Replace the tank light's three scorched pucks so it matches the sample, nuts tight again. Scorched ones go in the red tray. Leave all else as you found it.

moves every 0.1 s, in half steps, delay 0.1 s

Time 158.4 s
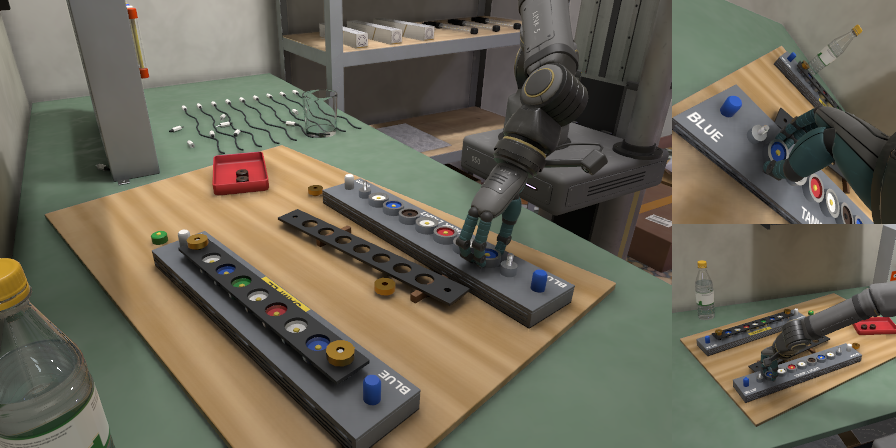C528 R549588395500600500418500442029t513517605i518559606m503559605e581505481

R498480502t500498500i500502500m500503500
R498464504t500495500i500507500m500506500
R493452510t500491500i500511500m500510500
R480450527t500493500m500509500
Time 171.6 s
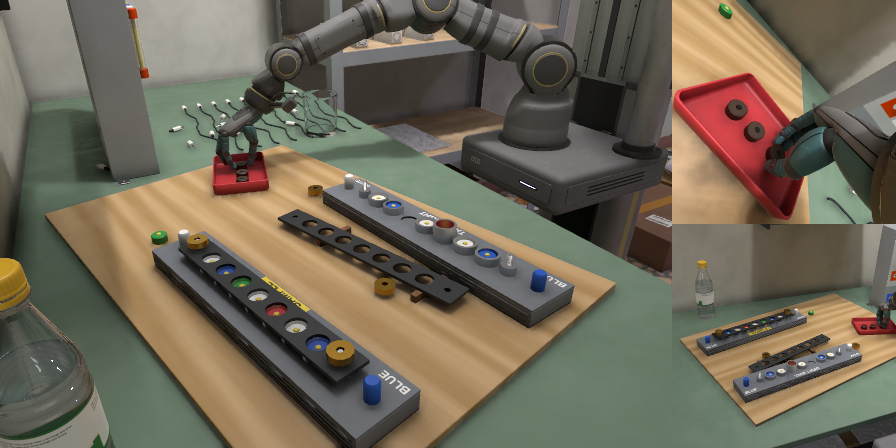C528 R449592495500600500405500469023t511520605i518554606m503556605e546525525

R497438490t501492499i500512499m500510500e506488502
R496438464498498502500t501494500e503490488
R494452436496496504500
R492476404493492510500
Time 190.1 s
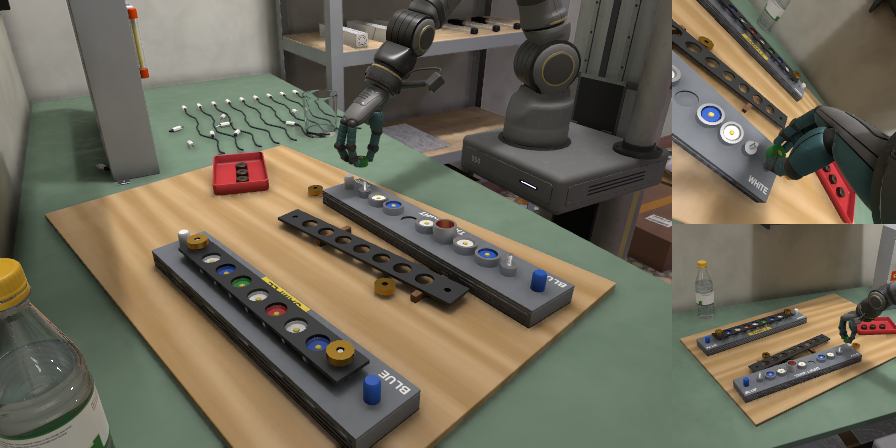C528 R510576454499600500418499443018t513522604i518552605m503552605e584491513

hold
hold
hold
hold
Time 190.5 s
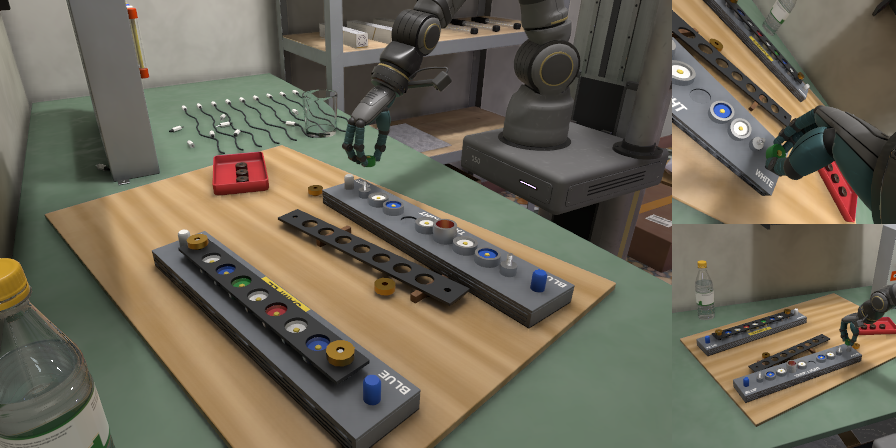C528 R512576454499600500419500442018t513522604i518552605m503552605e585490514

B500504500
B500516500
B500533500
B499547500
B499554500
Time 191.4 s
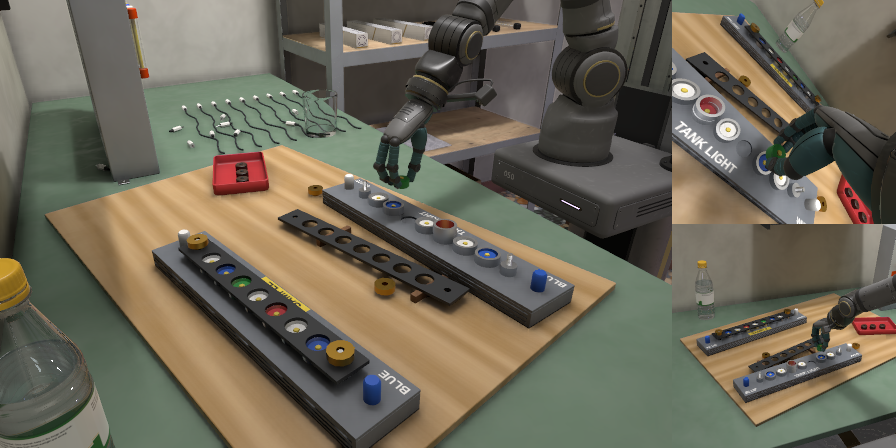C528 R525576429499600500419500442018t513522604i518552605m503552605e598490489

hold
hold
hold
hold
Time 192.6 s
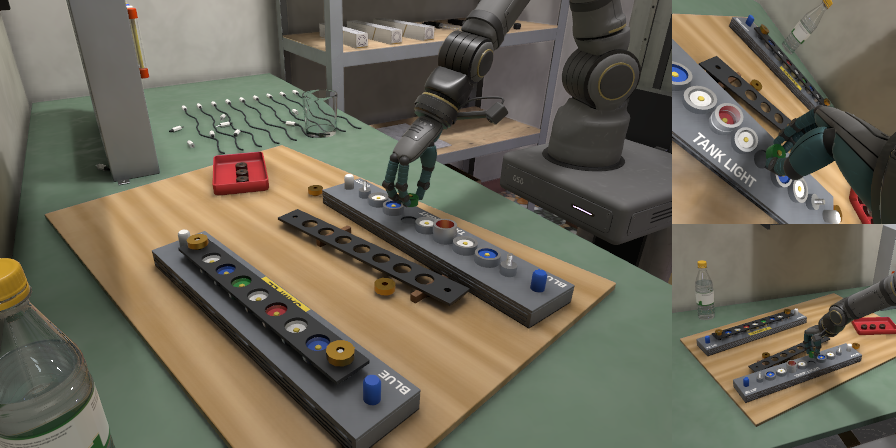C528 R526582426500600500419500442018t513522604i518552605m503552605e597491484

R500500500
R500498500
hold
R498502500
R498512498
R498522498
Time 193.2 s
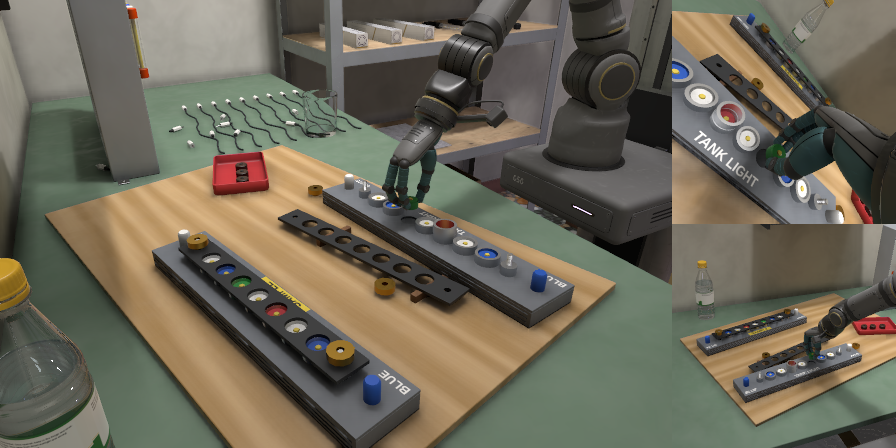C528 R526583425500600500419500442018t513522604i518552605m503552605e597491484

R498528498
R500526500
R500520500
R500516500
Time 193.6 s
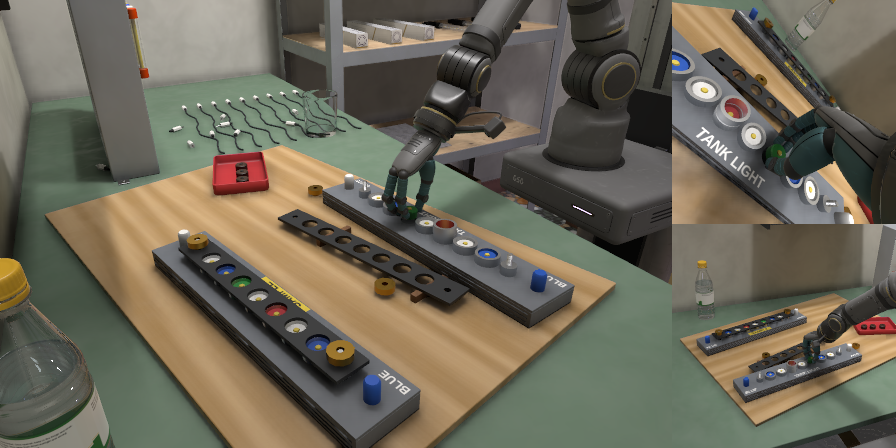C528 R526587425500600500419500442018t513522604i518552605m503552605e595492482

hold
hold
hold
Rt501511497i499493498m501497499
R498502502t500504499i500498499m500499499
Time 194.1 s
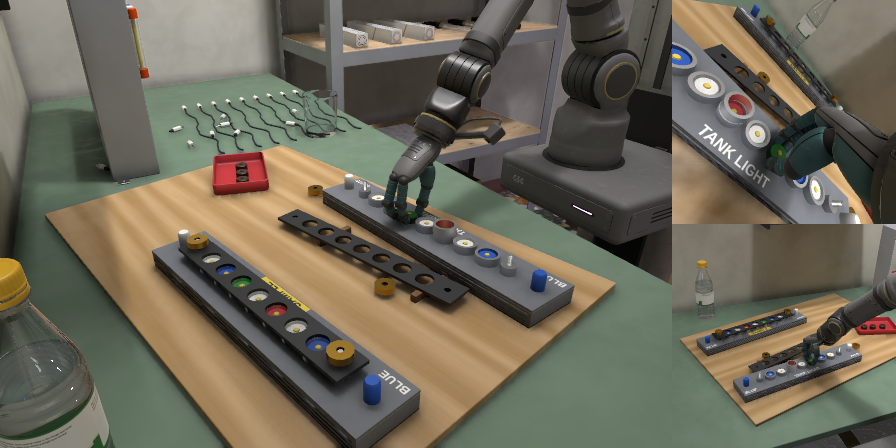C528 R526589425499600500419500442017t512522604i518552605m503552605e594493481

Rt500499500i500501500m500501500
R498498502t500499500i500501500m500501500
R500492502t500498500i500502500m500502500
R500482500t500498500i500502500m500502500
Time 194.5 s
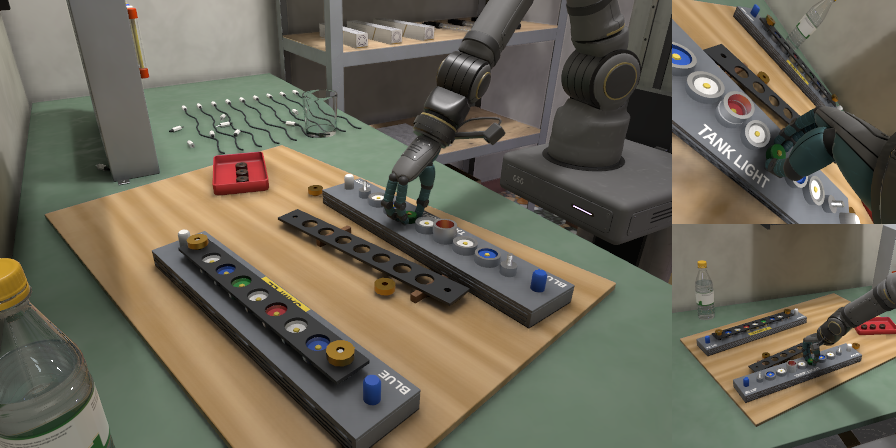C528 R526589425500600500419500442021t512520604i518553605m503554605e594493481

R502464498t500495500i500507500m500507500
R506450494t500490500i500513500m500512500
R515446479t500488500i500515500m500514500
R528454462t500492500
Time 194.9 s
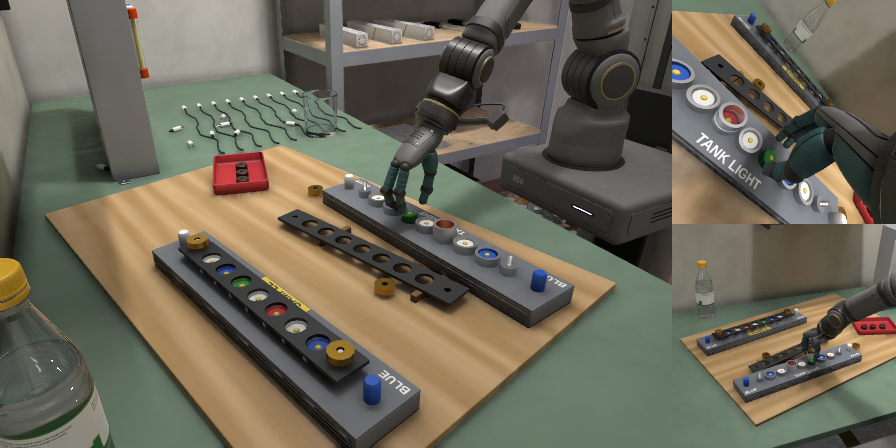C528 R527582424499600500418500442037t512514605i518563606m503563605e596492483

R543474441
R550492431
R543512441500498498500
R530520460
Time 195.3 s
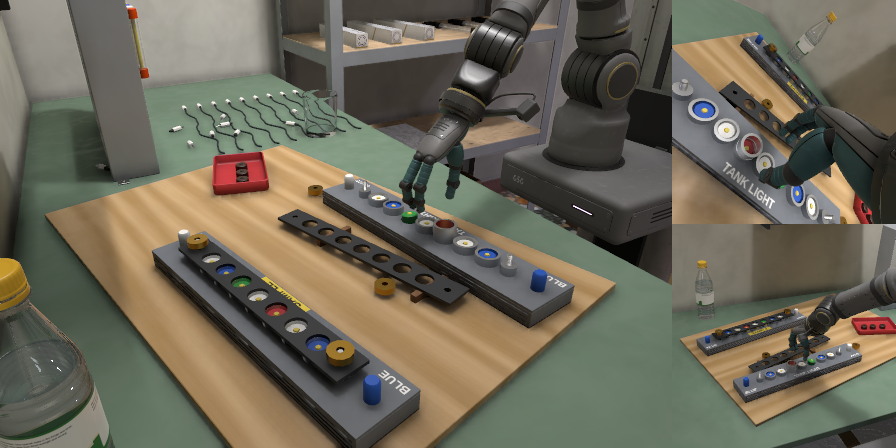C528 R535578414499600500419500442050t512508605i518570605m503570605e601490481

R513518481
hold
hold
hold
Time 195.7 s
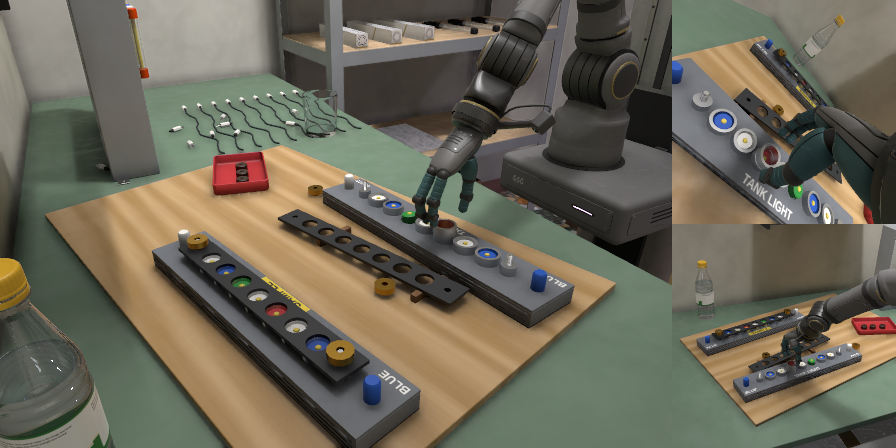C528 R537581410500600500419500441050t512508605i518571605m503570605e600491478

R494488508t500504500i500497500m501497500
R485480521i500498500m501499500
R468478544t501508500i500496500m500498500
R454488565t500501500i500499500
R450506571t500505500i500496500m500497500
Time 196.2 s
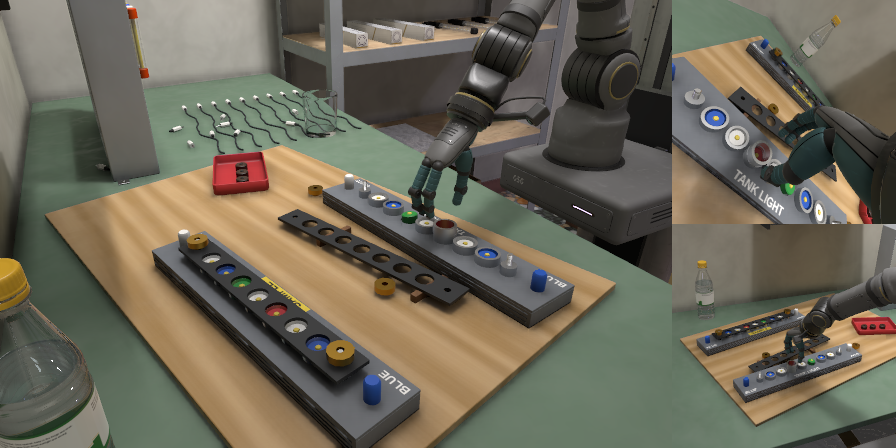C528 R535578413500600500419500441044t512512605i518568605m504569605e601491480

R456520563t500499500i500499500m500498500
R470534542
R483538523
R492528508
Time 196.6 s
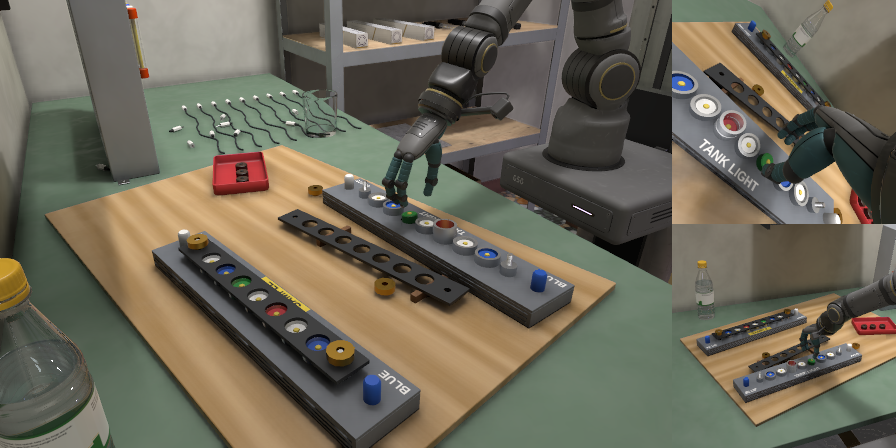C528 R527581424500600500419500441041t513513605i518566605m503567605e598491484

hold
hold
hold
R498508500500502502500t500503500i500497500m500497500
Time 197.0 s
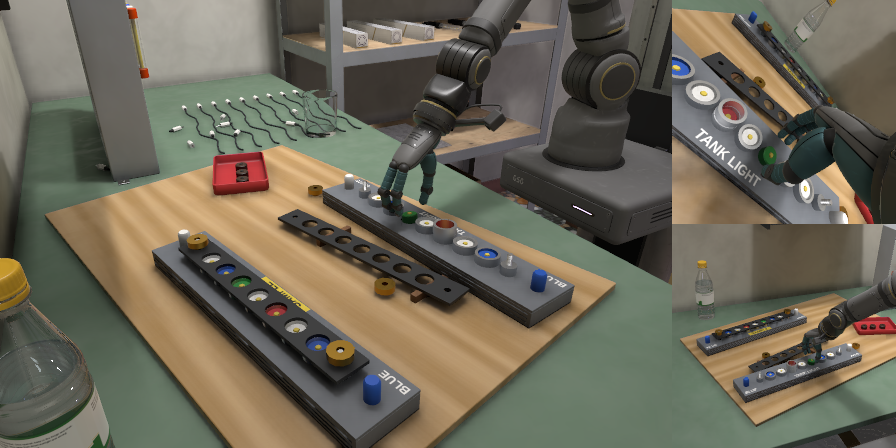C528 R526584426500600500419500441041t513512605i518566605m503566605e596492483

R498518500t500505500i500495500m500495500
R498526500i500495500m500495500
R498524502t500504500i500494500m500495500
R498516502t500504500i500495500m500495500
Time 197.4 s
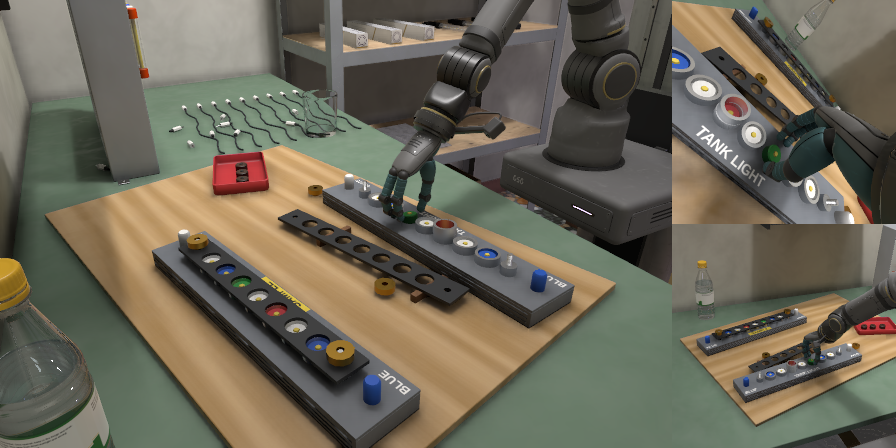C528 R526587425499600500418500442033t513517605i518561605m503562605e595492482

R500506502t500504500i500494500m500495500
Rt500504500i500494500m500495500
Rt500505500i500494500m500495500
Rt500505500i500494500m500495500
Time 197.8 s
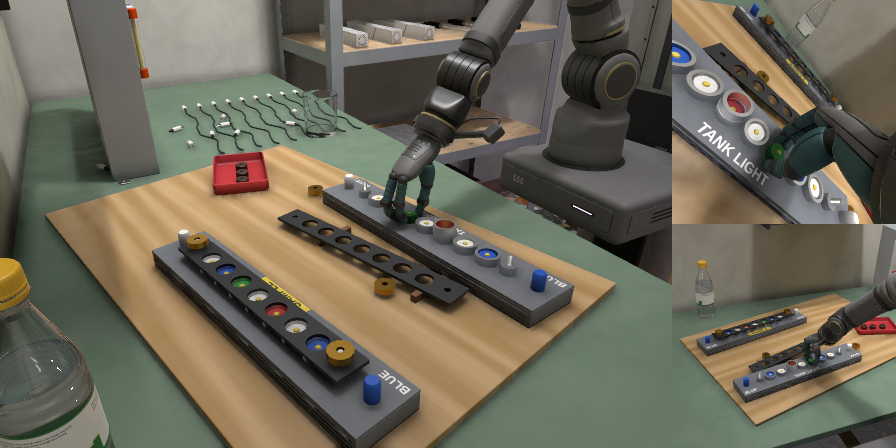C528 R526589426499600500418500442023t513520605i518555606m503556605e594493481

Rt500501500i500499500m500495500
Rm500495500
Rt500506498i500495498m500499499
R498502502t501511498i499492498m500499499
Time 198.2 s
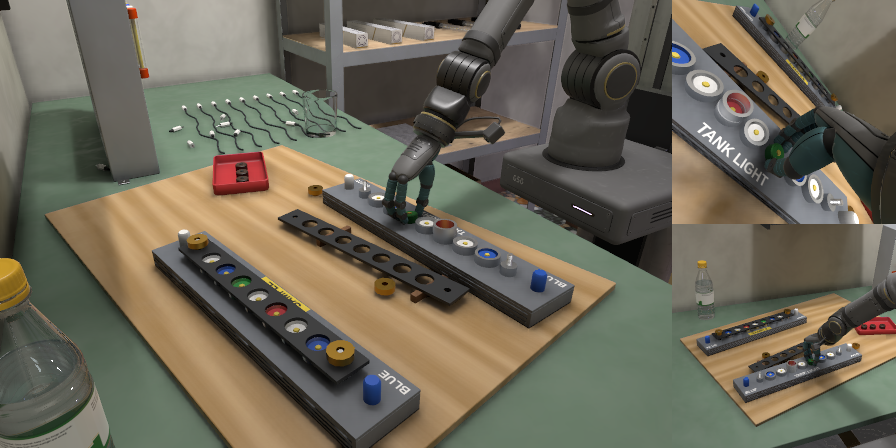C528 R526589426499600500418500442020t512520605i518554606m503552606e594493481

Rt501513497i499491498m500498498
R498502504
Rt501513497i500491497m500496498
hold
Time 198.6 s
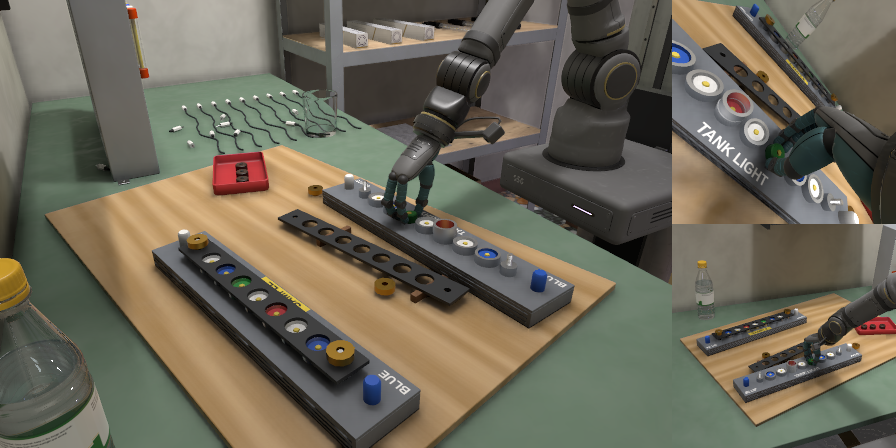C528 R526589426499600500419499442018t512522605i518552606m503552605e594493481

hold
hold
R500500502t501506499i499496499m500498500
Rt500499500i499500500m500499500
R500498502i500501500m500501500
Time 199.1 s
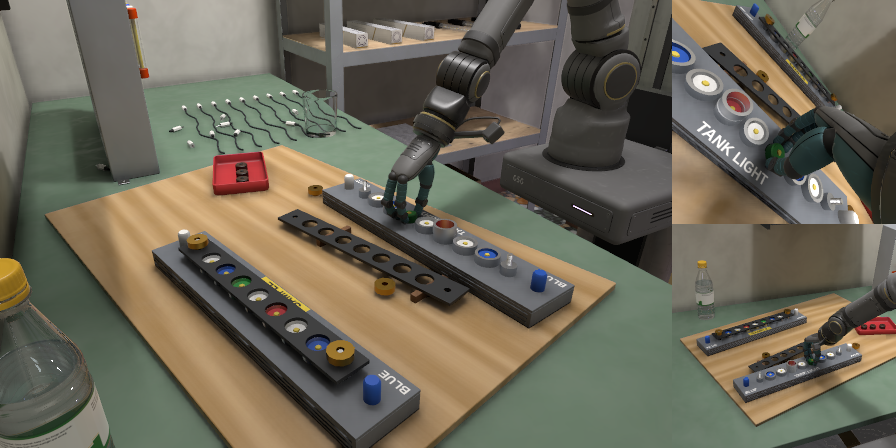C528 R526589426499600500418500442018t512522605i518552606m503552605e594493481

R498496500t500498500i500501500m500502500
R498490500t500498500i500502500m500502500
R498480500t500497500i500502500m500503500
R502464498t500493500i500510500m500509500
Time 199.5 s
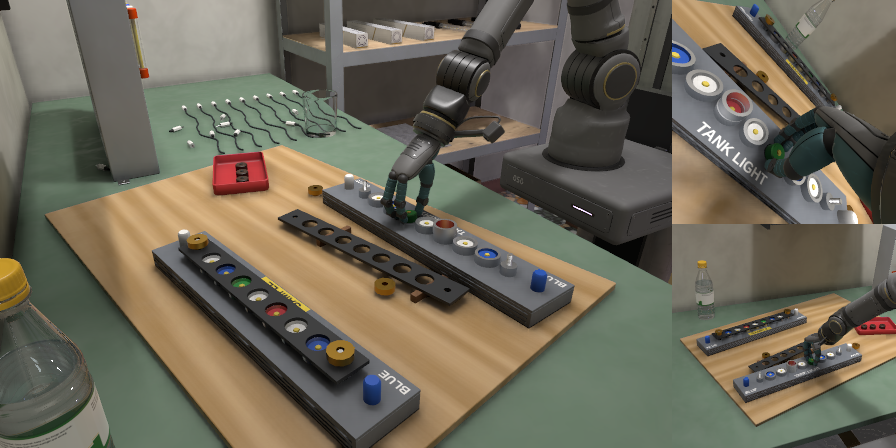C528 R526588426499600500419500442023t512520605i518555606m503554605e595493481

R506450492t500488500i500514500m500514500
R517448477i500513499m500513500
R528456460t500494500
R542474437
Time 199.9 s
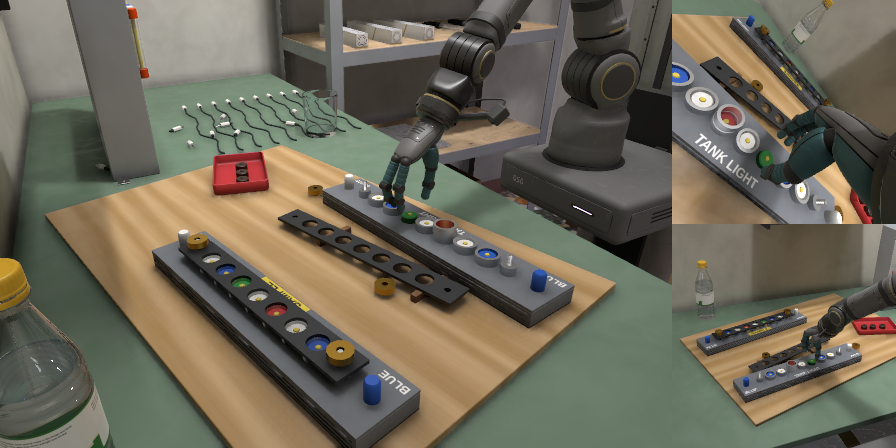C528 R527581424499600500418500442045t512510605i518567606m503567606e598491483

R548494427
R540510438m501501500
R528520458498500500500
R513516481
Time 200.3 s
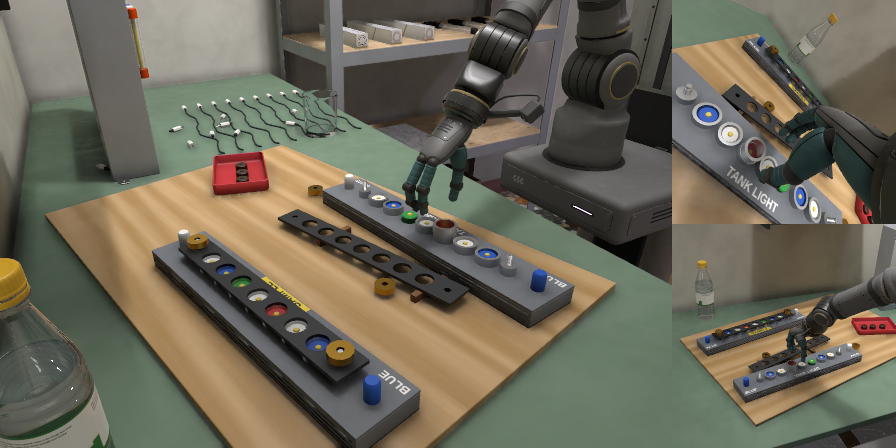C528 R535578413499600500418500442050t512508605i518571605m503570605e601491479

hold
R500502500
hold
hold
R498510502t501501500i499497500m500497500
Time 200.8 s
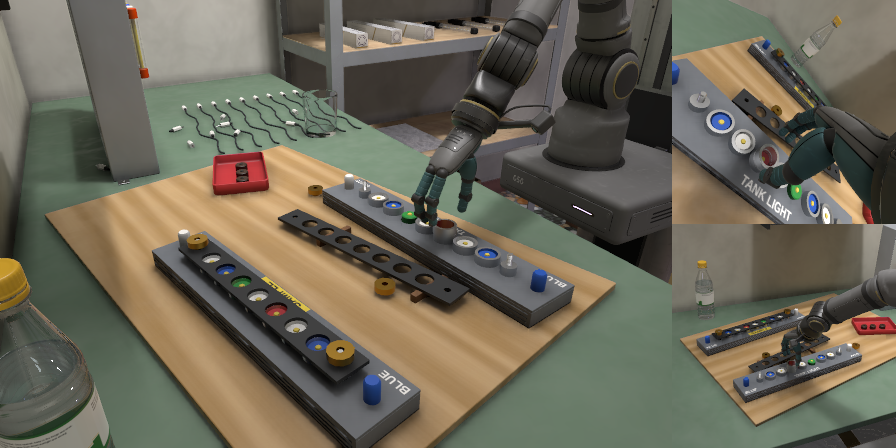C528 R537580410499600500418499442051t512508605i518571605m504571605e601491477

R498520502t501504500i499494500m500495500
R498528500502498498500m500495500
R500526500t500504500i500495500m500495500
R498516500t500504500i500495500m500495500
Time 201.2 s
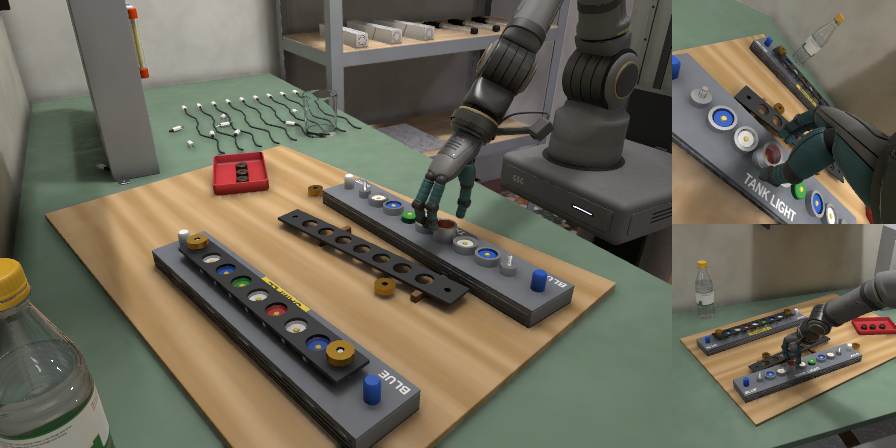C528 R537583410499600500419500442044t513510605i517566605m504567606e600492476

R500508502t500504500i500495500m500495500
Rt500504500i500495500m500494500
Rt500505500i500495500m500494500
Rt500505500i500496500m500494500
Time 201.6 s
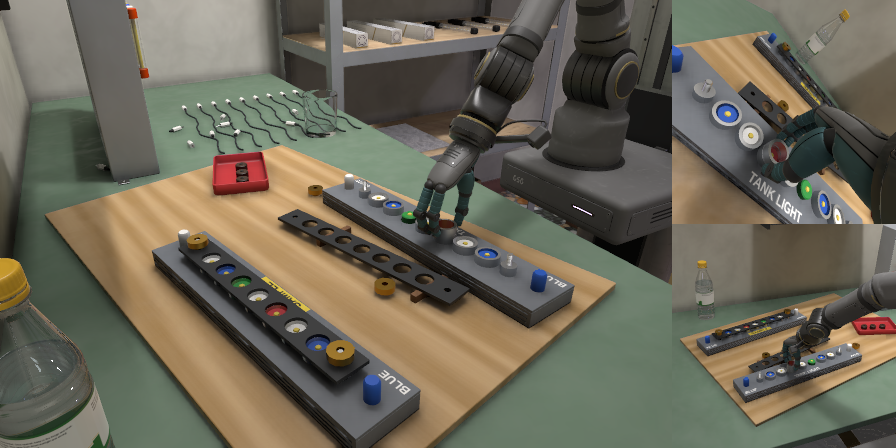C528 R537586410500600500419500441034t513514605i517560605m504561606e599492475

Rt500506500i500495500m500494500
Rt500504499i500499500m500499499
R498498500t500509498i500496499m500498499
R498492502t501515497i500493498m500496498
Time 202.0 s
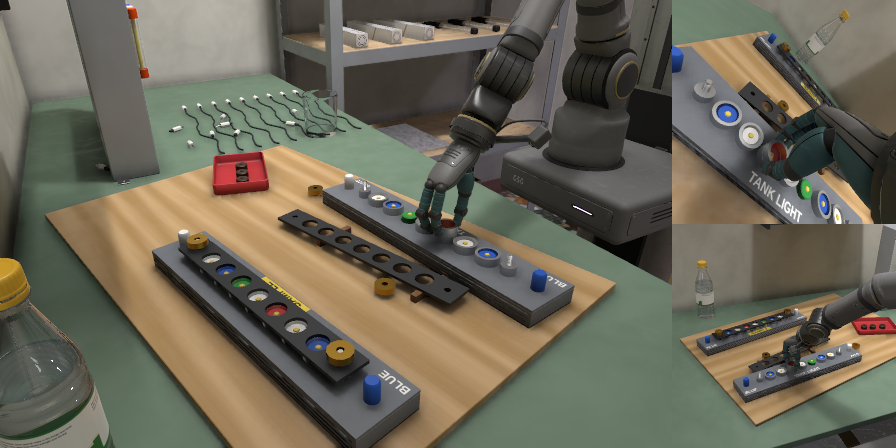C528 R537585410500600500419500441028t513516605i517557606m504557606e599492475

R496484504t501515497i500492498m500495498
R485478521t501515497i500490498m500493498
R472478538
R457484561
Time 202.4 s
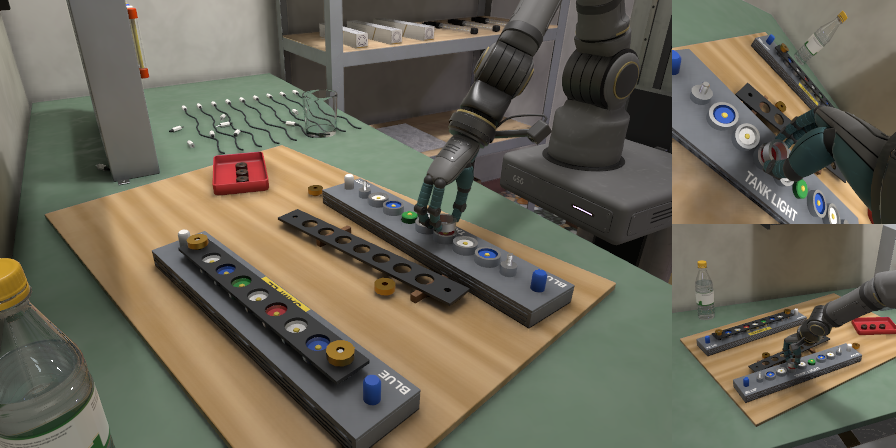C528 R536583411500600500419500441027t513518605i518557605m504557606e599492477

R452494571i499491497e484498541
R456500565
R467504548
R481502525
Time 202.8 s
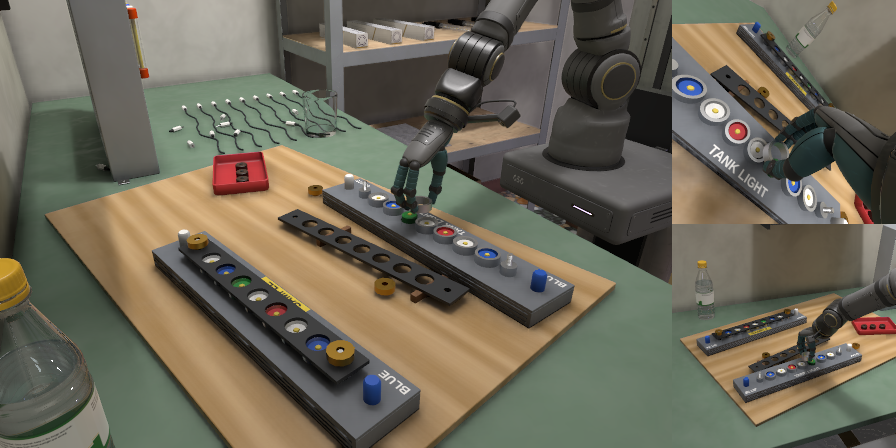C528 R529582423500600500419500441026t513518605i518556605m504557606e597491483

hold
hold
hold
R500510500
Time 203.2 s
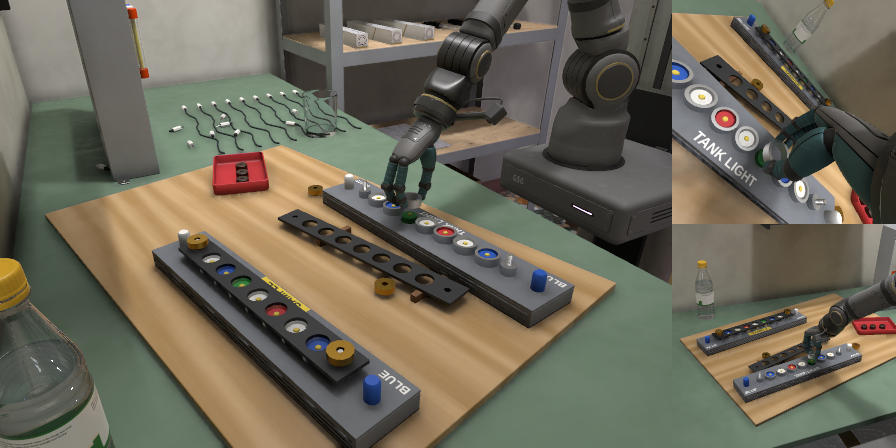C528 R526582426500600500419500441026t513518605i517556605m504557606e596491485

R500520498
R500526498
R500522498
R498516500
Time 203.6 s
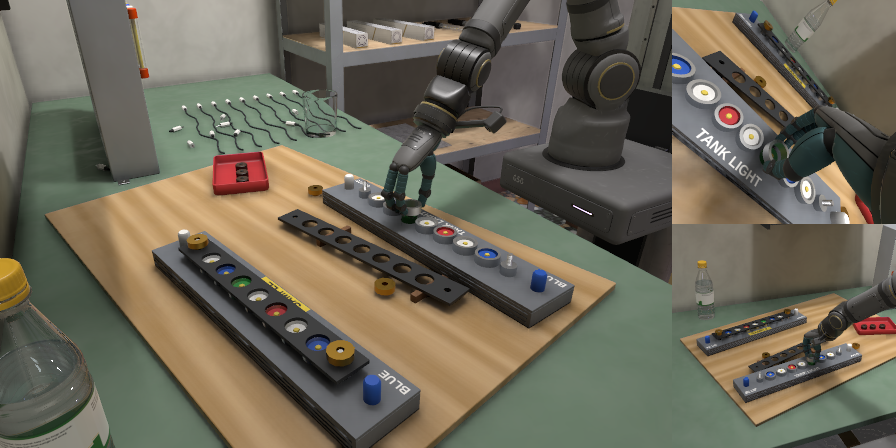C528 R526585425500600500419500441026t513518605i517556605m504557606e595492484

R498512502
R498512502
R500512502
R500510500
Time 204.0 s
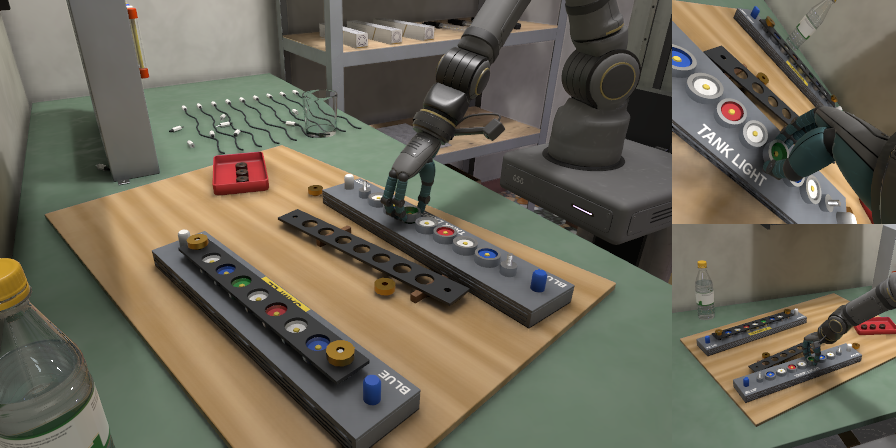C528 R526588425500600500419500441026t513518605i517556605m504557606e594493483

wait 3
R500500500t500508499i500496499m500497499
R500498500t500501500i500499500m500499500
Rt500499500i500501500m500501500
R498496502t500499500i500502500m500502500
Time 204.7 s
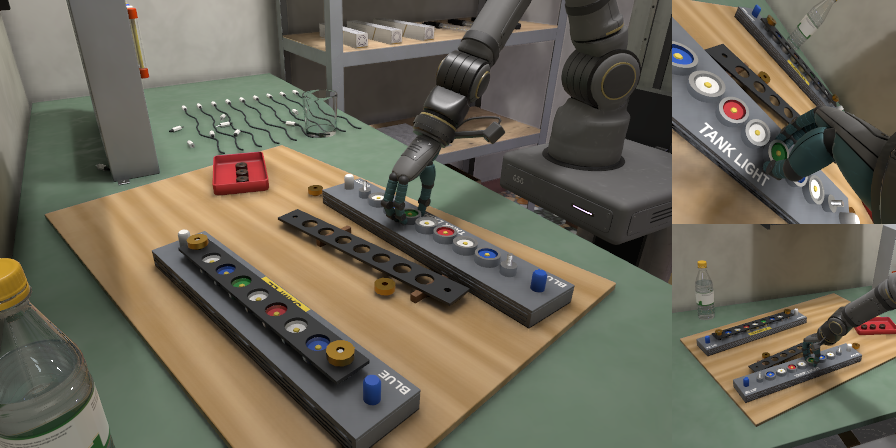C528 R526589425500600500419500441028t513516605i518557605m503557606e593493482

R498488502t500498500i500502500m500503500
R498478500t500498500i500503500m500503500
R490468493t500493500i500508500m500509500
R477466481500496500500t500489499i500514500m500514499
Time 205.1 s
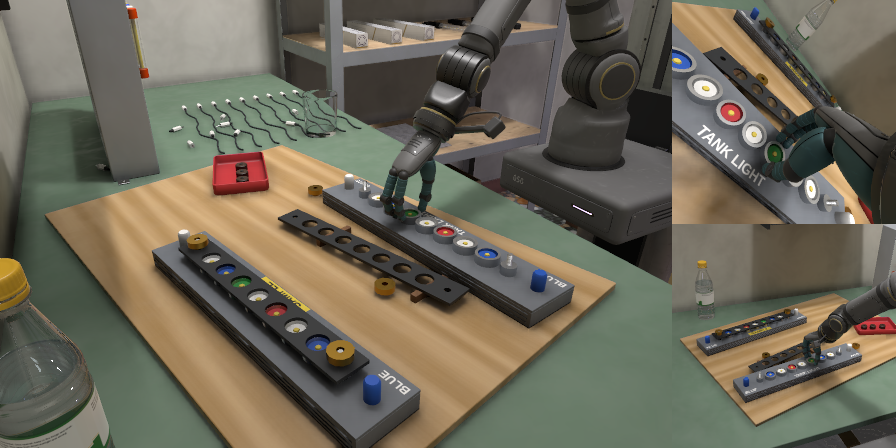C528 R526586425500600500419500441034t513514605i518560605m503560606e594492483

R450472459500488500500t500492499
R428486438500480500500
R416504429498478500500t500499500m500502500
R422520434498480500500
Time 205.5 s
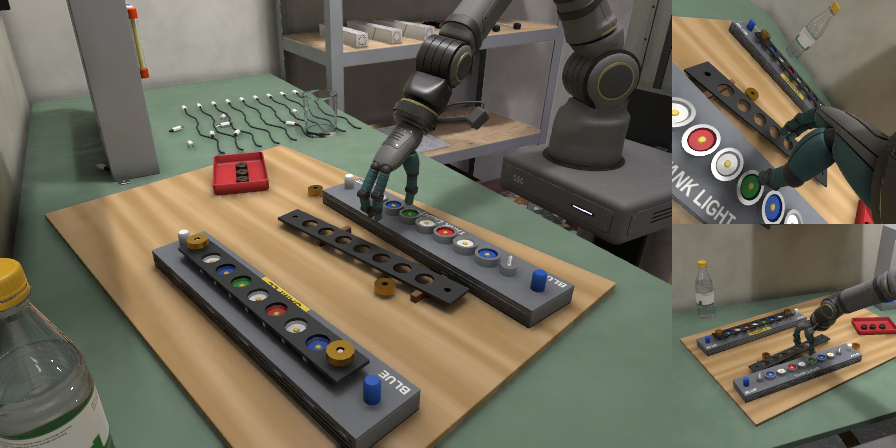C528 R517582417500600501424501435055t513505604i518573605m503573605e588496483

R445534453
R468542474500494502500
R487532489
hold
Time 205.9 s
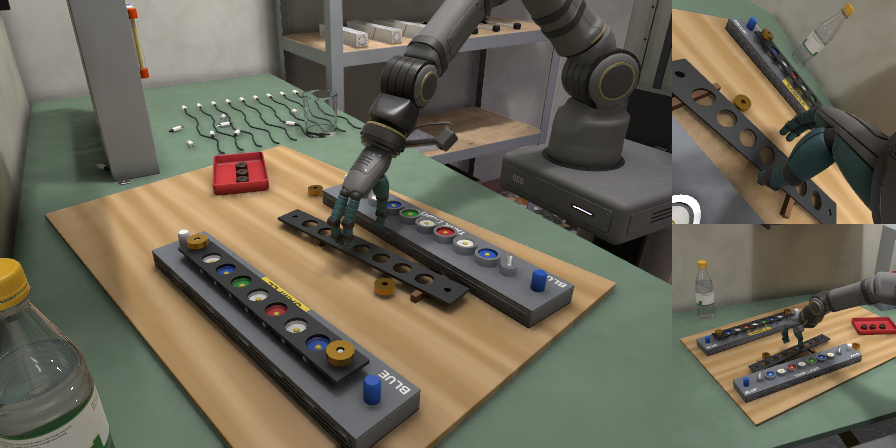C528 R508588409500600500429500430056t513505604i518573605m503573605e575506480

R498502500
hold
hold
R500508502
R500518502
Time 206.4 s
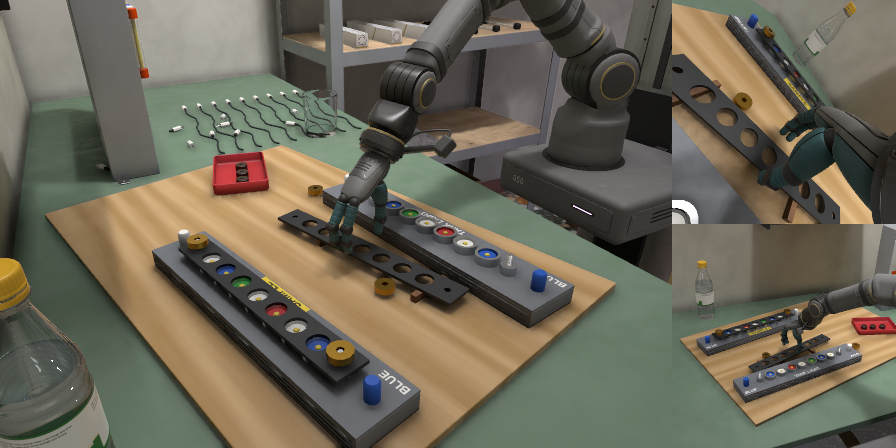C528 R507589409500600500429500430056t513505604i518573605m503573605e574507479

R500524502
R500524500
R500516500
R500508500498500498500
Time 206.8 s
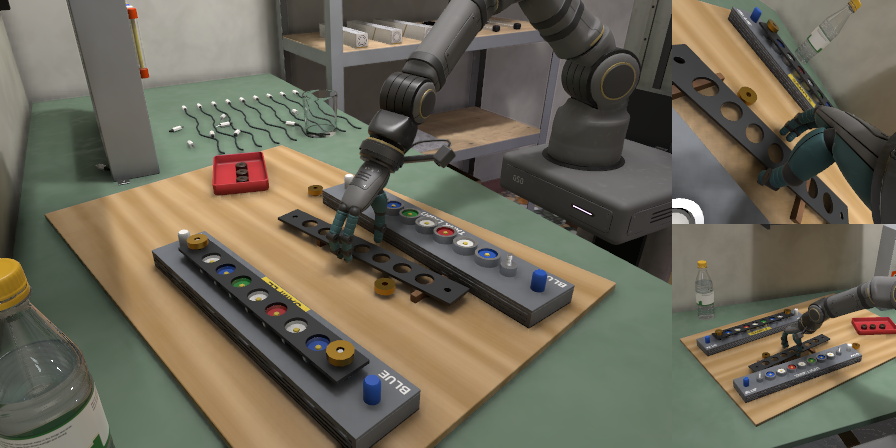C528 R507593409500600500429500430056t513505604i518573605m503573605e573508478

hold
hold
hold
Rt500506500i500495500m500494500
Rt500512500i500489500m500489500
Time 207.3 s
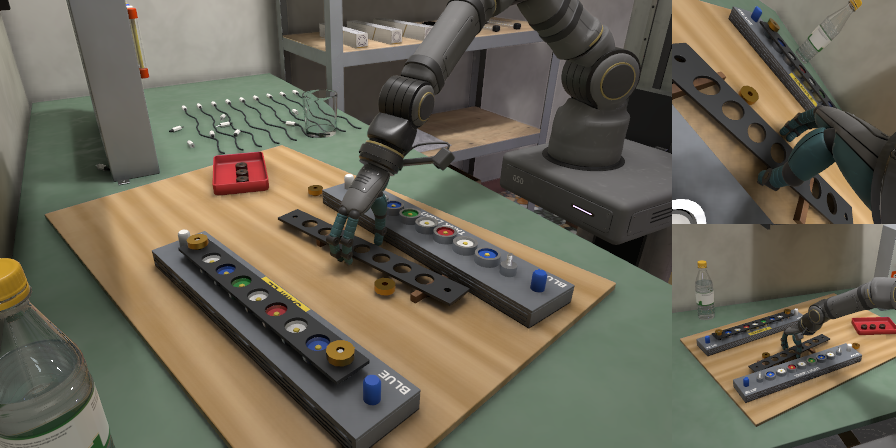C528 R507594409500600499429500430056t513505604i518573605m503573605e572508478

Rt500512500i500488500m500488500
Rt500507500i500492500
Rt500504499i500499499m500500499
Rt501511498i500496499m500499499
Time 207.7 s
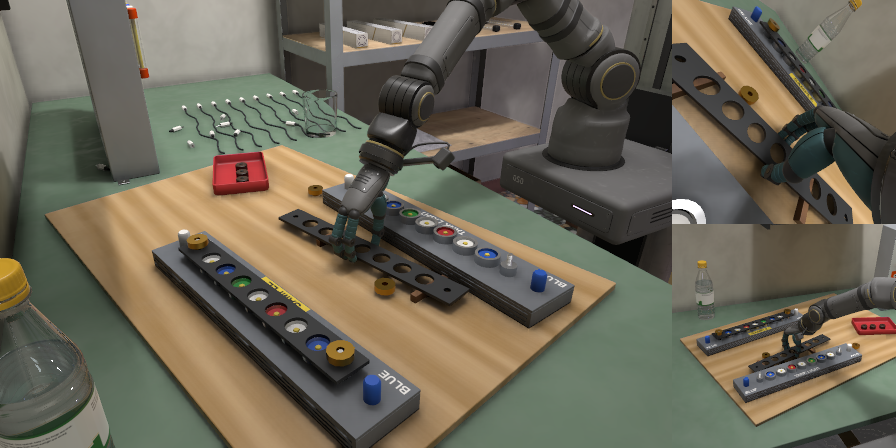C528 R507594409500600499429500430040t513512605i518564606m503564606e572508478

Rt501517497i500492499m500497499
Ri500491499
Rt501516497i500488498m500493498
Rt501516497m500492498
